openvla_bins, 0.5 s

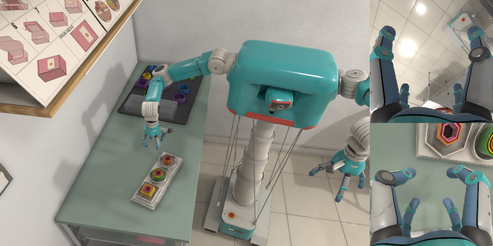R -151 95 1285, 0 73 68, -89 32 -34, 66, tips 0 -40 123, 40 0 123, 0 40 123, -39 0 123. L 484 181 834, -1 72 70, -95 -22 22, 126, tips 0 73 123, 73 0 123, 0 -73 123, -73 0 123. Base. Camera 1929, 1 -72 -69

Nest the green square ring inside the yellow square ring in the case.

113 64 195 128 143 143 135 128 128 128 128 128 128 128 128 128 128 128 128 128 128 128 128 128 128 255 128 128 128 128 128 128 128 128 128 128 128 128 128 128 128
